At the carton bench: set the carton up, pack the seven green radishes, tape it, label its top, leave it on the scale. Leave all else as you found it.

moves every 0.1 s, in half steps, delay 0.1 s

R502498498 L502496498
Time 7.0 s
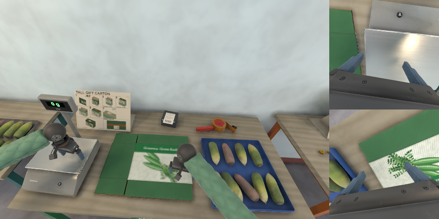C542 R530702341500600500403500523110e594661232 L377694361500600500403500523110e282654279

R502494498 L502494498
R502488498e491498509 L502488498e511498511
R502482498e491488509 L502480498e511488511
R502474498e493480511 L502472498e511476509
R502468496e493476509 L502466496e509472511
R502460498e493470511 L502458498e511466509
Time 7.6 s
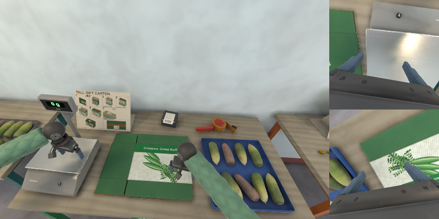C542 R530699341500600500403500523110e594657232 L377690362500600500403500523110e282651279

R500452498e491468511 L502452498e511466511
R500448498e491466511 L500446498e511464511
R502448498e491460511 L500448498e511458511
R502452498e491460511 L502450496e511458511
R502454498e491460511 L502452498e511460511
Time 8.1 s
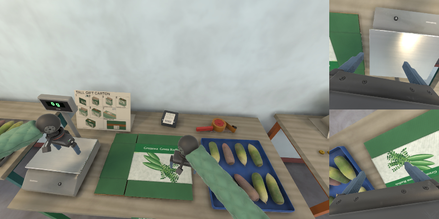C542 R530685341500600500403500523110e594644232 L377677361500600500403500523110e282638279

R502452498e491460511 L502452498e511458511
R502454498e493462511 L502454498e511460511
R500450498e491460511 L502448498e511458511
R500450496e491460511 L502448498e511458511
R502450496e491460511 L502450496e511458511
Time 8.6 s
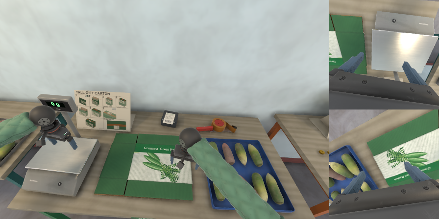C542 R530674341500600500403500523110e594634232 L377666362500600500403500523110e282628279

R502454498e491462511 L502452496e511458511
R502452498e491460511 L502450498e512456513
R502452498e491460511 L502450498e512458513
R502450498e491460511 L502450498e512458513
R502454498e491462511 L500454498e511460511
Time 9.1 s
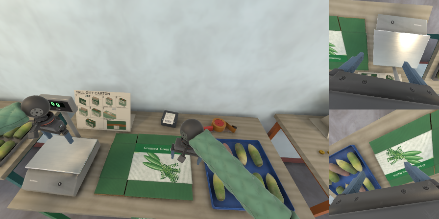C542 R530660341500600500403500523110e594619232 L377652362500600500403500523110e282612279

R502454496e491462511 L502454498e511460511
R502452496e491460511 L502450496e512458513
R500448498e491458511 L502448496e513456511
R502458498e489468513 L502458498e512464513
R502460498e491470513 L502460498e514468513
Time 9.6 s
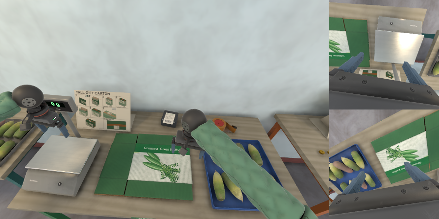C542 R530649341500600500403500523110e595608232 L377640361500600500403500523110e282602279

R502456498e491462511 L502452498e514462513
R502452496e491460511 L502450496e512458513
R502452496e491462511 L502452496e512458513
R502452496e489462513 L502452496e514460513
R500450498e489458513 L502448498e514458513
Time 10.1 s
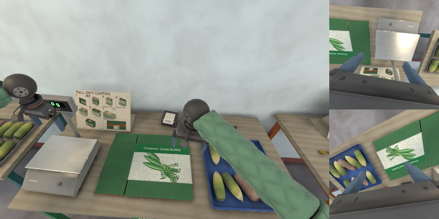C542 R530636341500600500403500523110e595595232 L377628361500600500403500523110e282589279

R500454498e489460513 L502452498e514458513
R502456498e489462513 L502454498e514460513
R502460498e491464511 L502458498e514460513
R502466496e491468511 L502466496e514464513
R502474496e491478509 L502472496e514478513
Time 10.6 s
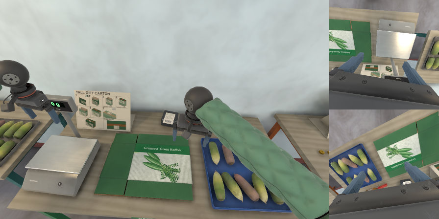C542 R530625341500600500403500523110e595583232 L377616362500600500403500523110e282577279

R502482498e489490511 L502482498e516490514
R502488498 L502490498e516498514
Re491502513 Le513496511
hold
hold
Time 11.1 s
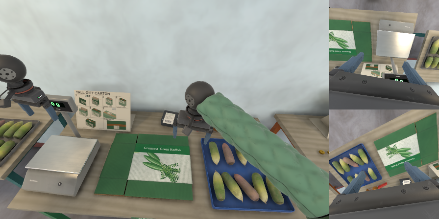C542 R530622341500600500403500523110e595581232 L377614362500600500403500523110e282574279

hold
hold
B502496504
R502498498 B507486512
B514475522
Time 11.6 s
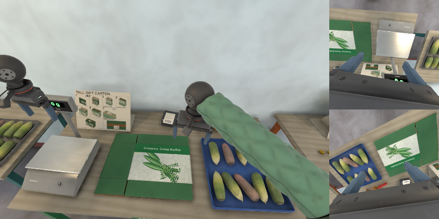C542 R530622341500600500403500523110e595581233 L377614361500600500403500523110e282574278

B519466530
B522460535
B523457537
B522460535
B519467529
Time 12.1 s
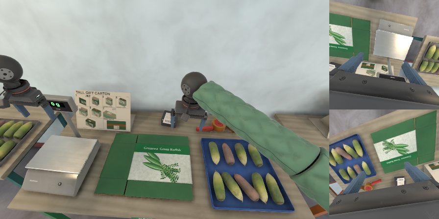C542 R528623361500600500401500510110e606581263 L374614361500600499401500511110e289574266

B514475521
B506488510
hold
hold
hold
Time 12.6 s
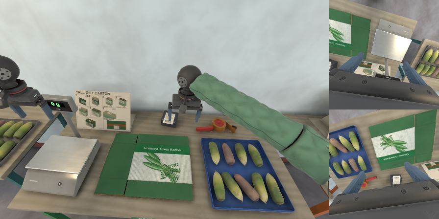C542 R526622368500600500400500505110e609580272 L372614361500600500400500505110e291574261

hold
hold
hold
hold
hold
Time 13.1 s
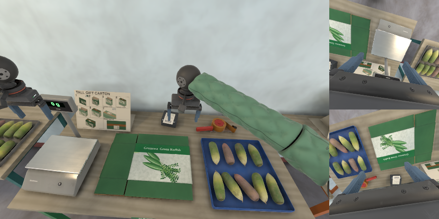C542 R525622368500600500400500505110e608581272 L372614361500600499400500506110e292574262

hold
R522502465508500499460 L534510480508500499460
R547510434518500500460 L570526464518500500460
R567512414524500501460 L595532451524500499460
R570510407524500499500 L603532448524500499462e514514518
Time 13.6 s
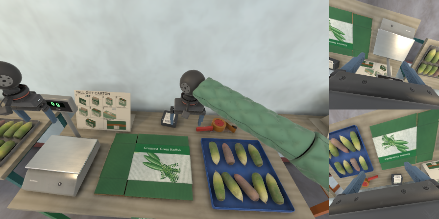C542 R531624359501600509400500505110e622583259 L381618356500600509400500505082e291577261

R562512412522500499500 L593532453522500499500e517514522
R550510426518500500460 L580528463520500498500e519512524
R539508441514500498477e545506434 L563528469516500498500
R529506456512500499500 L548522476514500498500
R515500474 L524508485
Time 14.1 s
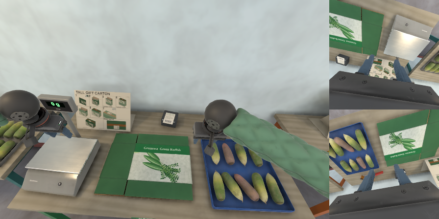C542 R545627340501596526400500505055e636585239 L401626345501597526400499505055e293578264

R505498487502500500500 L507500493
hold
L498498498
hold
hold
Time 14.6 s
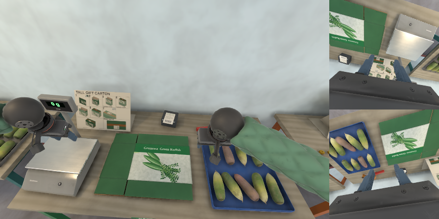C542 R547627337502596529400500505055e638585234 L405627344501596529400500505055e294579265

L499496494
R498492496 L497494494
L498494496
hold
R500498498
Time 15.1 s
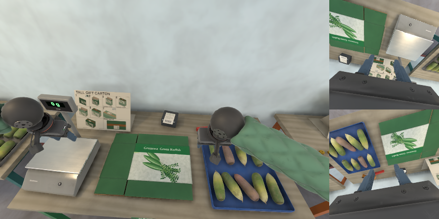C542 R547627336502596529400500505055e638585234 L405627344501596529400500505055e294579265

hold
R500508502500508500500 L500508500498508502500
R503528508498522502500 L503530508496522504500
R506552515496538504500 L504552518493538509500
R509568523496550504500 L505566524489548513500
R509576527496556504500 L505576526487554514500
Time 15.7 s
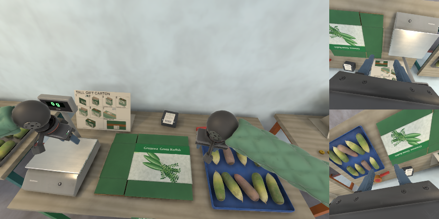C542 R548635339505596527403498526055e637587236 L406635346502597525404495526055e295581267

R509576525496558504500e473528541 L505576526487556514500e530522537
R508574521496558504500e471528542 L505574524487558514500e537522540
R508574521496558504500e469534542 L505576522489558513500e539524542
R507578521496558504500e467540544 L505578524489558513500e543528539
R507576523496558504500e467540542 L503574526489556513500e549528543
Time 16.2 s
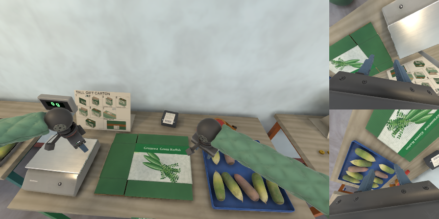C542 R551659348514598516436497577055e630597246 L407659355499599511436491576055e305588276

R507578523496558504500e464542540 L503576526487556514500e549528545
R507580525496558504500e462546541 L503578528487556514500e553528544
R507588523496556504500e462550539 L503586526489556513500e557534542
R505600522496554504500e460556537 L503596526489556513500e561542541
R504608520496550504500e458560533 L503608522491550513500e563548541
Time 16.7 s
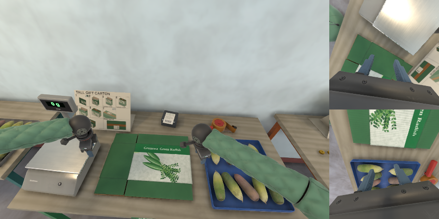C542 R553681354515599505479499598055e624606253 L408680362491600503479495598055e314594284

R504610514498538502500e459558529 L502612518493538509500e558552536
R501598508500522502500e464554522 L499600512497524506500
R500588502500512500500e468548518 L498592502498514504500
R498570500e470540518 L498574500
R498558498e474534515 L498562496
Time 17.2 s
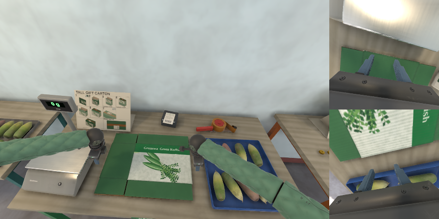C542 R554711357514599499505501600055e616620257 L409710366484599501506500600055e326607291

R500542496502500500500e479526512 L498542498
R498516498 L500518498
hold
L500496498
hold
hold
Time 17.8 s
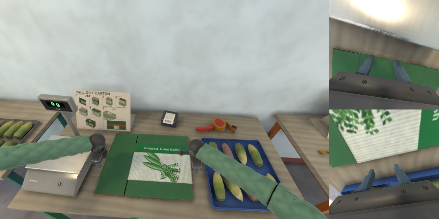C542 R554716357514599499505500600055e615623258 L409716366484599501506500600055e327610291

hold
L500498500
hold
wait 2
R497520492 L493520495
R496544486 L487544491500502500500
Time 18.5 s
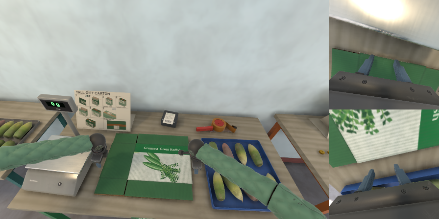C542 R554716357514599499505500600055e615623258 L409716366484599501506500600055e328610291

R497548488 L489548493
R497536494500502500500 L496536496
R498518496 L498518498
hold
hold
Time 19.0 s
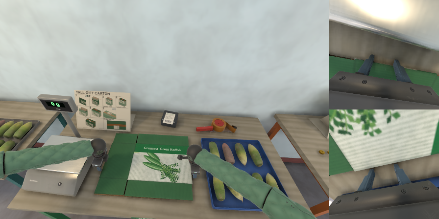C542 R553727355514599499506500600055e613628257 L407727365484599501506500600055e329616290

hold
hold
R500500500 L500502498
R498506498 L500506498
R498508498 L498508498
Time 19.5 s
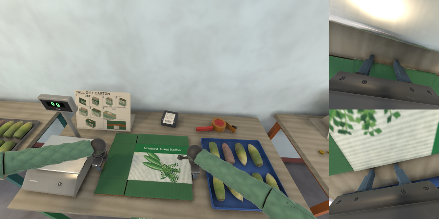C542 R553727355514599499506500600055e613628257 L407727365484599501506500600055e329616290

R500496498 L500496498
L500496498
hold
R498496498
hold
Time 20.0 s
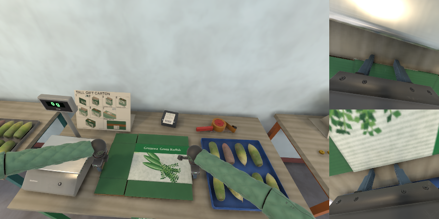C542 R554728355514599499506500600055e613628257 L407728365484599501506500600055e329616290

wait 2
R500498498 L498498498
R500500498 L498500498
R500502498 L498502498
R500504498 L500502498
R500496498 L500498498
hold
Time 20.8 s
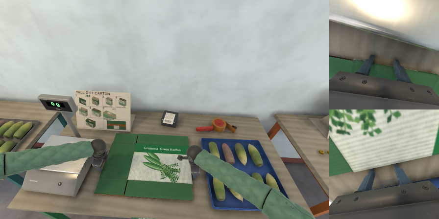C542 R553728355514599499506500600055e613629257 L407728365484599501506500600055e329617290

hold
hold
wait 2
R496496498 L500496498499500492500
R492494501 L500496498500500482500
R490494501 L498496498499500476500
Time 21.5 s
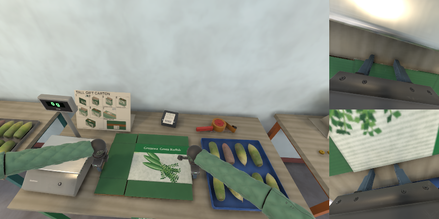C542 R553728356514599499506500600055e613629257 L408728365486599501507500600055e328617290

R492494499 L502498496499500472500
R494496499 L502498498499500472500
R494496499 L504496500499500474500
R494498499 L506496497
R492498499 L508498499499500494500
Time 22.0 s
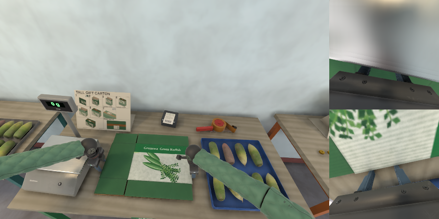C542 R551727356514599499506500600055e612629258 L408727365511599500506500600055e320621283

R492492499 L512500497500500498500
R488486499 L514498496
R484476500502500500500 L518498496500500498500
R482468500502500498500 L520498496
R480460500 L524498495499502494500
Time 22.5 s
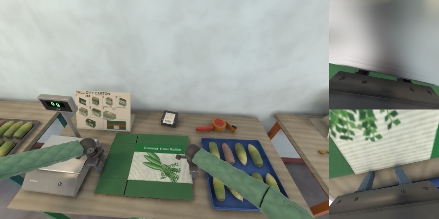C542 R551725356515599499506500600055e612628258 L409727365512599499506500600055e320621283

R478456499500500500500 L528498495
R478452499500500500500e488486519 L532496494499500492500
R478452499 L534496494e521512510
R476466499500500502500 Le521512510
L532496494501502492500
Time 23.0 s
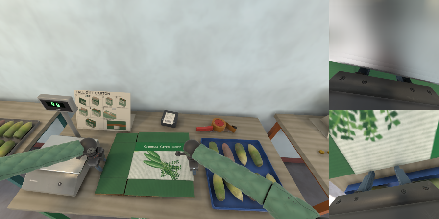C542 R552714356520598499506500600055e614622259 L410727365512599499506500600055e321621283

hold
hold
hold
hold
R482482500501500508500 L524496495
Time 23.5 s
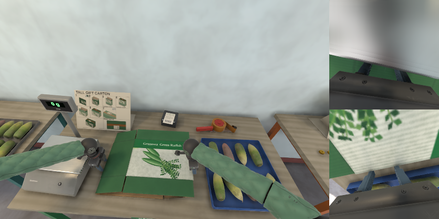C542 R551713356521598498506500600055e614622260 L411727365513599499506500600055e321621283

R482470500501500510500 L528496495
R484458500501500512500 L532496494
R486452498502500514500 L536496494
R486446498502500514500 L541496493
R486444498502500514500 L547496492
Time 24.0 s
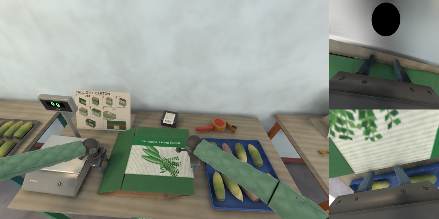C542 R550706356516599499506500600055e616620258 L414728365514599500506500600055e322622284

R486444498502502516500 L556496494e543512525
R484446498502502516500e502488502 L562494495
R484452500502500514500 L568494494499500490500
R484462500502500514500 L570494492498500484500
R482472498 L570494492499502474500
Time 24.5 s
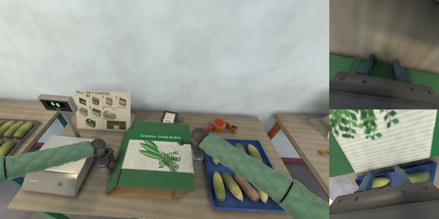C542 R548690356504600500506500600055e621615255 L428728364518598499505500600055e329624288

R480478498 L570494494498502466500
R470482499 L554494494498502462500
R466488500 L534492496500502464500e500542482
R474492499 L516492496501500474500
L508494497
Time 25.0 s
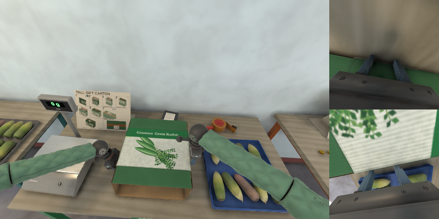C542 R543686356501600500506500600055e619615256 L440727363542591497506500600055e329632284

hold
hold
hold
R514498496500500502477 L498496498501500508477
R532500496 L496496498500500518500
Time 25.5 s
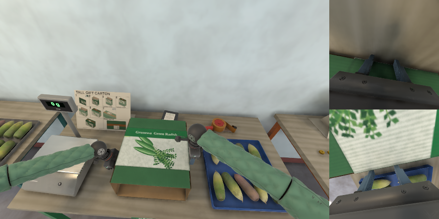C542 R542686356501600500506500600055e619615256 L441727363546589498506500600055e328633283

R548504496e509500489 L492496499501500528500
R554512494e509500489 L486498500502500534500
R554520494502500496500e505506491 L476498499502502532500
R544528495501500492500e496508502 L466498500501500526500
R532534496499500490500e489514509 L460498501502500516500
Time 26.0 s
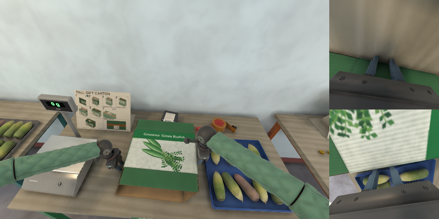C542 R556690356502600500506500600032e624614250 L437727363521598499506500600032e333625290

R526532495501500490500e489516509 L462492500501500508500
R537502490511494491500e510502485 L473460491
R552466478521488493500e537484453 L485420478
R553454450534482494500e561476416 L493394460508496499500
R537462421541478493500e566482394 L493396442516492498500
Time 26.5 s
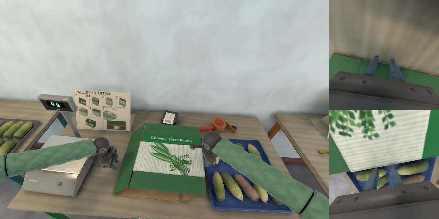C542 R566692354509599508502492600032e629612244 L430719362516599499506500600032e328619288

R515476404543476493500e561486386 L495418420528484497500
R496488400543476493500e550488392 L497450402538476496500
R489496401541476493500e542486396 L496472394544472495500
R489496403541476493500 L500476397548472494500
R489498403544476495500 L513482404550470494500
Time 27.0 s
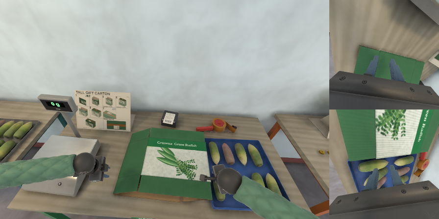C542 R570687326509585551477452584032e648605205 L429700337515592535486467593032e306614273

R485500407544476495500 L524488415550468494500
R478516430540478493500 L535500436548470494500
R466532454540478493500 L541510455546474495500
R459546473540478493500 L548520466544474497500
R452556487538478494500 L559528473546472497500e597606523
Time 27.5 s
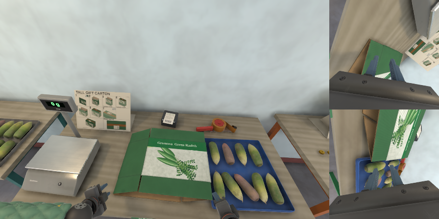C542 R565690308500562578460428557032e651605189 L436698320506570571463435567032e310632270

R449560498536480494500 L564530479546472495500e609602524
R456550499530484495500 L556524483540476495500e599584519
R464540498524486497500 L545520485532482496500
R470528499520488498500e484556504 L533514488524486499500
R476522499516492496500e484560488 L525512489518490500500
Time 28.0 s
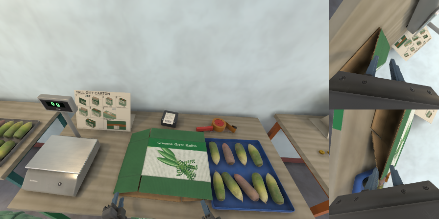C542 R553706307487536592449418524032e647622193 L452706314489538592449419527032e337658274

R480518498512494499500e483564474 L523508493516492498500
R486512500510496499500e485552476 L516506496512492499500
R492508499e491532489 L510504497
hold
hold
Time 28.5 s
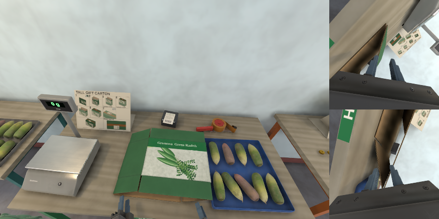C542 R549711307483528595447417515032e644632188 L457708313483528594447417515032e345663275

hold
hold
R500510514499500506500e489532489 L510506513499502506500
R504522532495502513500e477560476 L520516530497504510500
R503528542495504513500e471574477 L519520542495502513500
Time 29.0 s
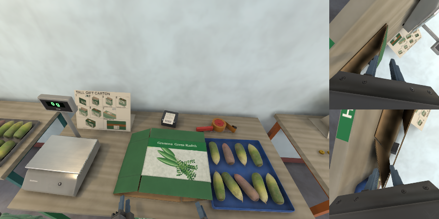C542 R549712309483528594450415516032e642638185 L458709315483528595449415516032e347662277

R498522553499502508500e465576490 L506520554497502508500
R491520557e460578499 L497520559498502504500
R490514552500500500500e462568504 L490516553
R490508537e468552506 L490510539
R494500519e483528506 L494500519
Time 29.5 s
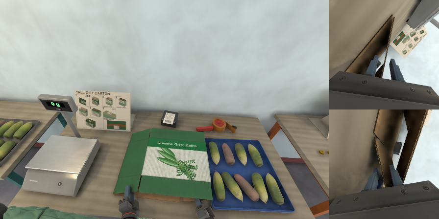C542 R549719322482529594454413518032e635653184 L460715328483529594454413518032e349660279

L498496502
R500498498500502500500
hold
R500496498500500500500
hold
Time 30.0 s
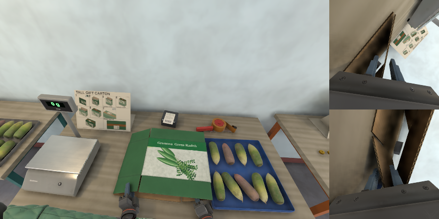C542 R548719325483529594455413519032e633656184 L459715331483529594454413518032e349660279

hold
L498498498
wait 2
R496496498500500500493e492510501 L496496498500500500493
R496494498e492514497 L496494498
R496492498e491516495 L496490498
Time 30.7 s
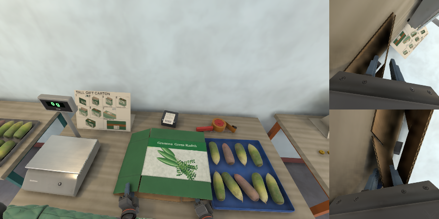C542 R548719325483529594455413518032e633656183 L459715331483529594454413519026e348659279

R494488499500500500493e491514495 L494488499500500500493
R494486499500500500493e492512497 L494488499
R494488499500500500493e492514497 L494490499500500500493
R494492499500500500493
R496494498500500500495 L496496498502500500496
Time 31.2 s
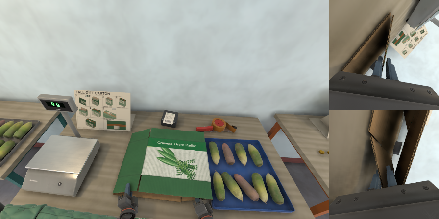C542 R547717325483529594455413519011e631659181 L458713331483529594455413519011e347658279

R500496498502500500496
L498498498500500500497
R500496498500500500497 L498498498
R496494498500500498500 L498498498500500498500
R490490499503498490500e493510507 L488490497501498490500
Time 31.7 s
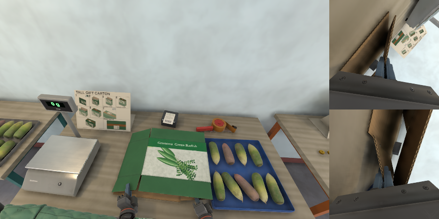C542 R547717325482528594455413518003e631659180 L458712331483528594455413518003e347658279

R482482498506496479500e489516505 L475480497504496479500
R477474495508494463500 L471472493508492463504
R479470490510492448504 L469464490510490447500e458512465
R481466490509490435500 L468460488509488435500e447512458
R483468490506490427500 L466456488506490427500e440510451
